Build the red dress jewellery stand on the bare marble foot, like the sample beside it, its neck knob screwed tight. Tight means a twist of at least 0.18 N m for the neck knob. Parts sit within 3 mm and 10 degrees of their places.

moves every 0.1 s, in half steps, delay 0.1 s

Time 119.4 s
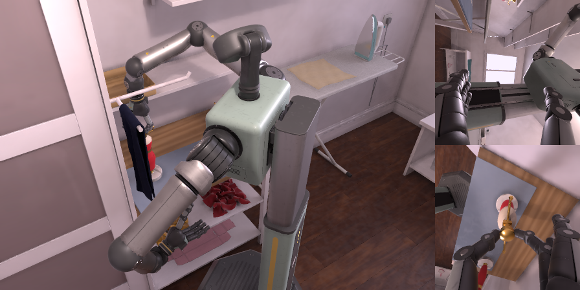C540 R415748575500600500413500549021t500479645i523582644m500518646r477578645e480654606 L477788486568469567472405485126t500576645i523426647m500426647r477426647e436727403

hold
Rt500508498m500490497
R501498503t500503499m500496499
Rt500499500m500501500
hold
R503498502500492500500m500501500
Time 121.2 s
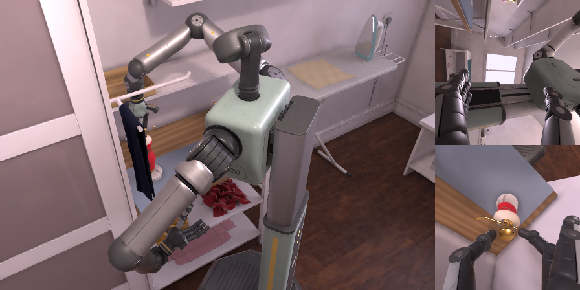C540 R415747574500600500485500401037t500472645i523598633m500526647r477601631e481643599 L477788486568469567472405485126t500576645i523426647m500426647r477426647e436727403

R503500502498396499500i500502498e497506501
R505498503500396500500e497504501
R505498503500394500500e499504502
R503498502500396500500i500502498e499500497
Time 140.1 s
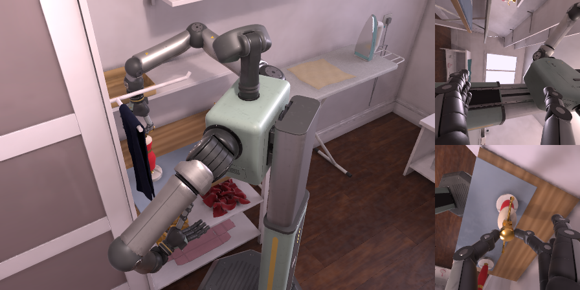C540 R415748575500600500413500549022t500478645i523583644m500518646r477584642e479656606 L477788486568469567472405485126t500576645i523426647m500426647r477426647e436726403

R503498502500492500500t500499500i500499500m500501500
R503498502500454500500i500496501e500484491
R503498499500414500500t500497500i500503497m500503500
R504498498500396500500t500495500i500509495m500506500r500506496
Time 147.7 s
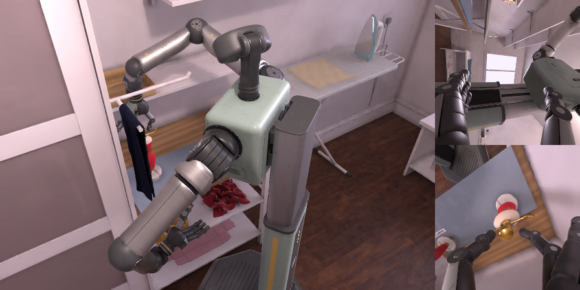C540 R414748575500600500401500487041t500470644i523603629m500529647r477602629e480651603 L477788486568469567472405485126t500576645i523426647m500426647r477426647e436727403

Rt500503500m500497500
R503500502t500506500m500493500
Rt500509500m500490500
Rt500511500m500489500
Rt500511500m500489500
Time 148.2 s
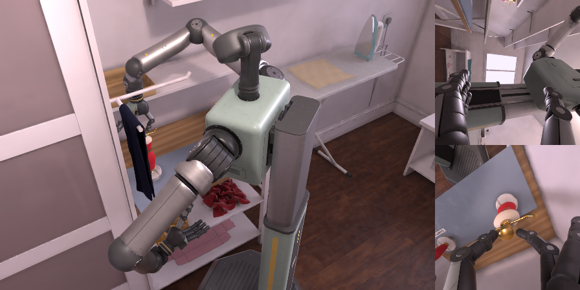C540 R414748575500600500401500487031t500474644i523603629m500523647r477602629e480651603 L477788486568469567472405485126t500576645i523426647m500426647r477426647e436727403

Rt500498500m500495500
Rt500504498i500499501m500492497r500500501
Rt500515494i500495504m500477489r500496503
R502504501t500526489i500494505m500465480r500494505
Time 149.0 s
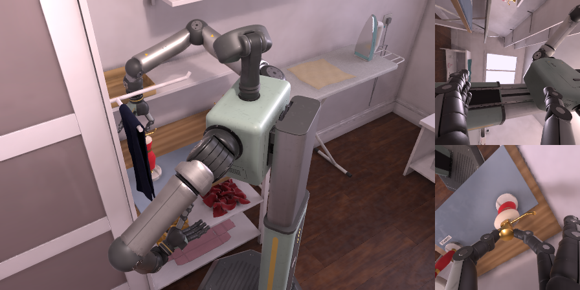C540 R414748575500600500400500507019t500479644i523595636m500516646r477595635e479652604 L477788486568469567472405485126t500576645i523426647m500426647r477426647e436727403

R502506501500550500500i500494504r500493504e496512502
R503508502500538500500r500493504
R503508502500532500500i500496502r500493504
R503508502500514500500i500496502r500493504
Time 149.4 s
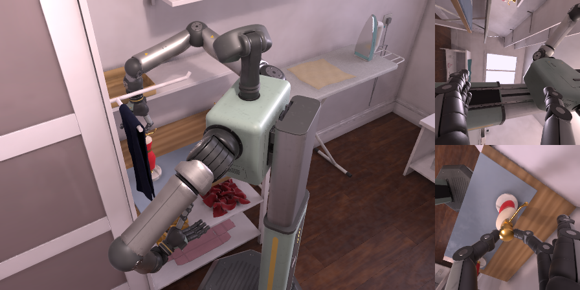C540 R414748576500600500409500542019t500479644i523588640m500516646r477587641e479655605 L477788486568469567472405485126t500576645i523426647m500426647r477426647e436727403

R502508501500496500500i500496502r500493504
R502508501500492500500i500495502
hold
Ri500495502
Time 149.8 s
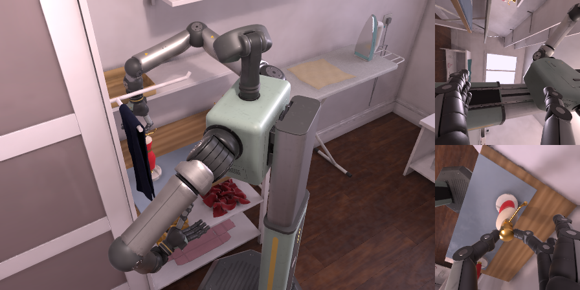C540 R414748575500600500409500541019t500479644i523582643m500516646r477580645e479655605 L477788486568469567472405485126t500576645i523426647m500426647r477426647e436727403

hold
Rt500520492m500471486
R503506502t500507498i500501500m500489497
Rt500499500i500502499m500500501
Rm500501500
hold
Rt500499500m500500499
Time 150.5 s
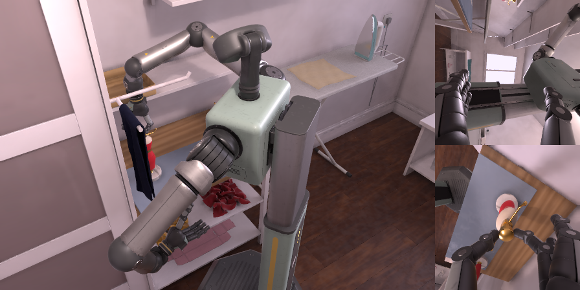C540 R414749576500600500409500541023t500477644i523580644m500518647r477579645e479655605 L477788486568469567472405485126t500576645i523426647m500426647r477426647e436727403

Rt500498500m500502500
Rt500493500i500507496m500509500r500508496
R503496499t500488500i500514492m500514500r500514492
R503486486t500487500i500516490m500514500r500514492
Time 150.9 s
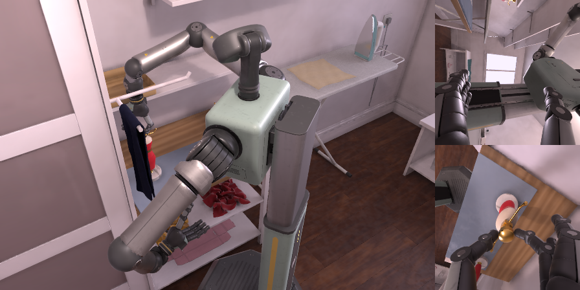C540 R414749576500600500409500541028t500474644i523582643m500521646r477581644e479655606 L477788486568469567472405485126t500576645i523426647m500426647r477426647e436726403

R506472473t500487500i500513491m500512500r500511492
R531460469500492500500i500509493m500509500r500509493
R561456477500482500500t500495500r500508494e531462518
R579454490500472500500t500499500i500503497r500507495e551442524
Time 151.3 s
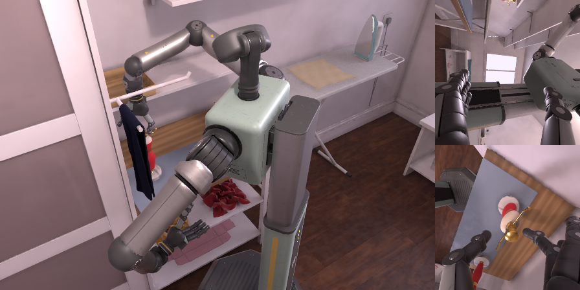C540 R417744571500600500408500539057t500461645i523599632m500536646r477596635e480652605 L477788486568469567472405485126t500576645i523426647m500426647r477426647e436726403

R589460502500468500500e558446528
R591466506498468499500i500501499
R585472509498470499500
R573478509501480498500r500501499
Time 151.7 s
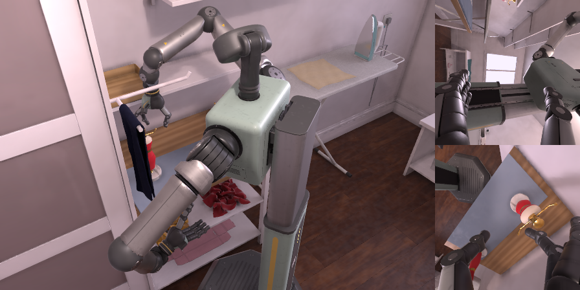C540 R435735570499600500402499518061t500460644i523602629m500539646r477602630e493642612 L477787486568469567472405485126t500576645i523426647m500426647r477426647e436727403

R557482509501492498500
R532488504
R511496501
hold
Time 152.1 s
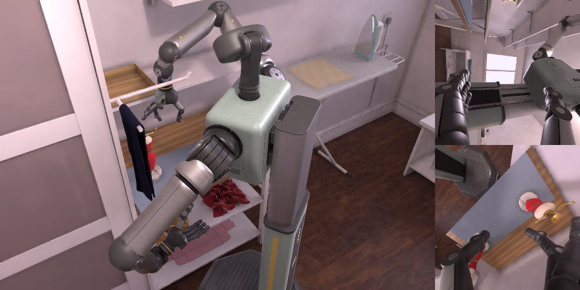C540 R447732571499600501400499508061t500460644i523602629m500539646r477602629e501640618 L477787486568469567472405485126t500576645i523426647m500426647r477426647e436727403

hold
hold
hold
hold
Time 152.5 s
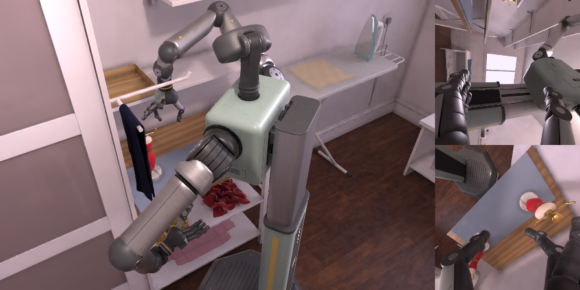C540 R446732571500600501400500508061t500460644i523602629m500539646r477603629e501640618 L477788486568469567472405485126t500576645i523426647m500426647r477426647e436727403

hold
hold
hold
hold
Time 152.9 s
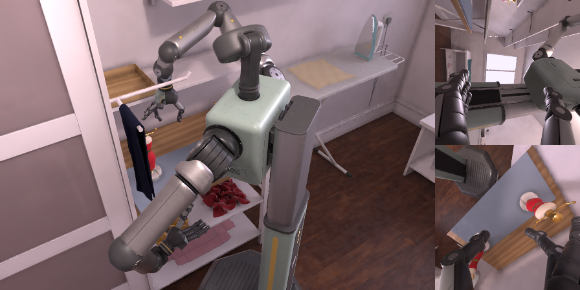C540 R446732571500600501400500508061t500460644i523602629m500539646r477603629e501640618 L477788486568469567472405485126t500576645i523426647m500426647r477426647e436727403

hold
hold
hold
hold
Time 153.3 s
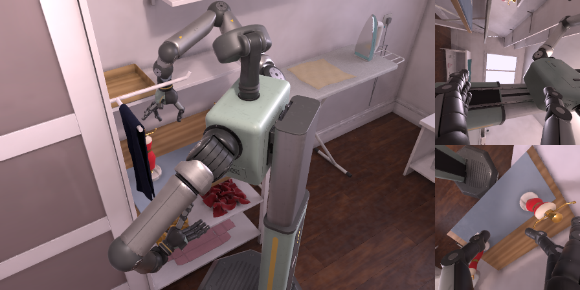C540 R446732571500600501400500508061t500460644i523602629m500539646r477603629e501640618 L477788486568469567472405485126t500576645i523426647m500426647r477426647e436727403

done
